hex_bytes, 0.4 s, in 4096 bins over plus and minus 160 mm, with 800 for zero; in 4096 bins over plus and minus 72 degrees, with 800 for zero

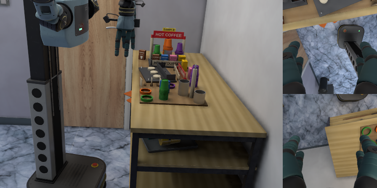R -49 287 1144, 0 100 0, 17 0 99, 112, tips 19 -66 131, 19 66 131, -19 66 131, -19 -66 131. L -57 292 1857, 0 100 0, -17 0 -99, 112, tips 19 66 131, 19 -66 131, -19 -66 131, -19 66 131. Base. Camera 619, 2 39 92, 100 -6 0

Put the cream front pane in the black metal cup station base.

8827978238008008000008008008008008008008008008008008008008AA7FE8718128238912D580075D8028008A08028008A0802800760802800800800
